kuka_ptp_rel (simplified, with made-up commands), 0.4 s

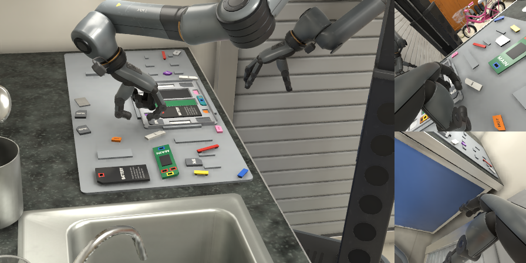R joints -40 35 -45 111 -45 -34 65, 230 -140 767, 0 0 -100, 98 17 0, 96, tips 17 -13 122, 29 106 123, 6 107 125, -18 107 121. L joints 18 52 -30 86 83 -102 -126, 420 363 856, 3 3 -100, 84 55 4, 19, tips 17 -22 108, 26 -70 109, 6 -45 69, -13 -40 63. Torso joints 781. Camera -101 1579 1546, 26 -84 -48, -94 -32 5

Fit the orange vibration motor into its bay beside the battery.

R: PTP_REL {A1 -0.16, A2 0.03, A3 0.08, A4 0.02, A5 -0.19, A6 0.15, A7 0.13}
L: PTP_REL {A1 9.85, A2 -0.81, A3 -7.91, A4 -17.10, A5 0.10, A6 -1.70, A7 -17.63}
L: GRIP(18.3)
L: SET_middle({middle_x 0.0, middle_y 0.8, middle_z 2.8})
L: SET_ring({ring_x 0.3, ring_y 0.1, ring_z 1.1})
